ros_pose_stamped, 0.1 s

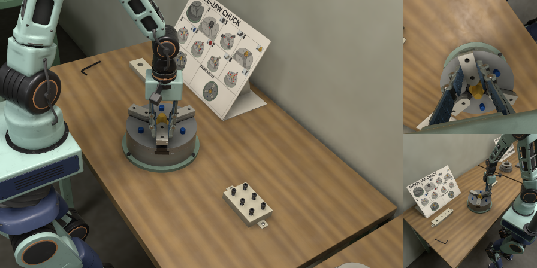R 353 -63 130, 0 -1 -100, -86 51 0, 32. Base. Camera -210 -955 1049, 47 59 -66, 82 -56 8
pose: {position: {x: 0.3533, y: -0.0629, z: 0.1301}, orientation: {x: 0.494, y: -0.869, z: 0.003, w: 0.001}}
gripper: {position: 0.0317}
base: {forward: 0.0000, left: 0.0000, turn_left: 0.000}

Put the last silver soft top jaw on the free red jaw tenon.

pose: {position: {x: 0.3533, y: -0.0629, z: 0.1251}, orientation: {x: 0.493, y: -0.870, z: 0.002, w: 0.001}}
gripper: {position: 0.0179}
base: {forward: -0.0001, left: 0.0001, turn_left: 0.000}
